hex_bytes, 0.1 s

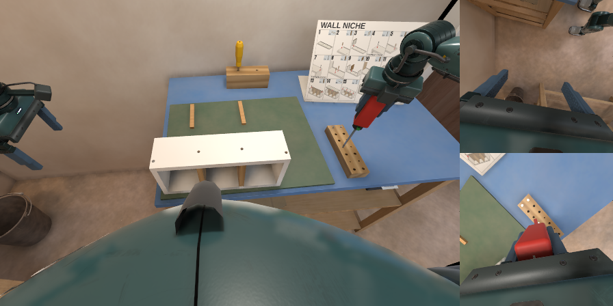R 393 402 444, 8 98 18, 91 1 -42, 42. L -444 393 311, 1 100 1, 9 1 -100, 110. Base. Head -6 54. Camera 1402, 0 81 59, 100 0 0

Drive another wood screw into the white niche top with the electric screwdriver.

7FF7FB815800800800B5E80080080080080080000D800800800800800
